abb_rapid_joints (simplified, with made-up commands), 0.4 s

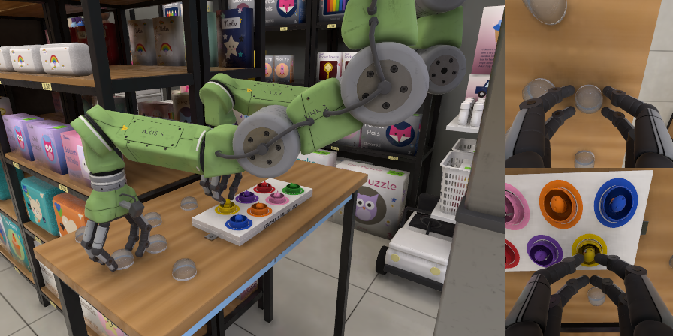R joints -39 -7 67 38 138 117 88, 447 82 58, 5 -1 -100, -1 100 -1, 14, tips 18 -14 147, 18 16 147, -18 8 144, -18 -7 145. L joints 22 -13 61 49 40 -119 -72, 469 357 20, 0 0 -100, 0 100 0, 41, tips 18 28 147, 18 -29 146, -18 -29 146, -18 28 147. Torso joints 758. Base. Camera -101 649 403, 59 -74 -33, -79 -62 -2
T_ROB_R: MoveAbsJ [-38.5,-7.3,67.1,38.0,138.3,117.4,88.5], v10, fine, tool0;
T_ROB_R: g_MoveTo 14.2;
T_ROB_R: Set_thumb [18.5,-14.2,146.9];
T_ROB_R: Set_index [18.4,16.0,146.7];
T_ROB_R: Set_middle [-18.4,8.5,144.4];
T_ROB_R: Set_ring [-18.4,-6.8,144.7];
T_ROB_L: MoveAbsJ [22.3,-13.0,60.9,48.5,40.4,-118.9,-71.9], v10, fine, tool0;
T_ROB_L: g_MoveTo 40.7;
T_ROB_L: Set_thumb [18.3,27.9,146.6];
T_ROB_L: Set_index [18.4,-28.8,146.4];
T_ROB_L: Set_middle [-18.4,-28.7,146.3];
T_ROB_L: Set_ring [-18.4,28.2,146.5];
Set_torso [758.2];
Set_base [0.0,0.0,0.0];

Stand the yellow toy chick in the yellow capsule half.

T_ROB_R: MoveAbsJ [-38.6,-7.4,66.4,38.3,138.8,116.5,89.0], v20, fine, tool0;
T_ROB_R: g_MoveTo 17.2;
T_ROB_R: Set_thumb [18.5,-16.4,146.9];
T_ROB_R: Set_index [18.4,17.1,146.8];
T_ROB_R: Set_middle [-18.4,11.0,144.4];
T_ROB_R: Set_ring [-18.4,-9.4,144.7];
T_ROB_L: MoveAbsJ [22.1,-12.9,60.3,48.6,39.4,-117.9,-71.9], v20, fine, tool0;
T_ROB_L: g_MoveTo 27.5;
T_ROB_L: Set_thumb [18.3,20.2,146.6];
T_ROB_L: Set_index [18.4,-22.8,146.4];
T_ROB_L: Set_middle [-18.4,-22.3,146.3];
T_ROB_L: Set_ring [-18.4,20.6,146.5];
Set_base [0.2,0.0,0.0];
